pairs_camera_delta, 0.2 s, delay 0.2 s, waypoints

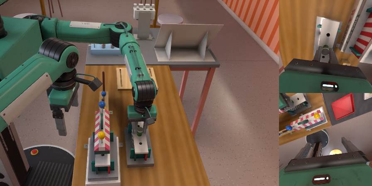R -207 69 734, -7 77 64, -8 63 -77, 110. L 2 153 1035, -7 77 63, -99 1 -13, 26. Base. Camera 890, 7 -77 -63

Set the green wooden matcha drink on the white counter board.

R: position x=+0 y=-1 z=+0 rotation rx=-0.1 ry=+0.0 rz=-0.1 | L: position x=+0 y=+0 z=+0 rotation rx=+0.0 ry=+0.4 rz=+0.3 grip=+15 | base forward=+0 left=+0 turn_left=+0.0
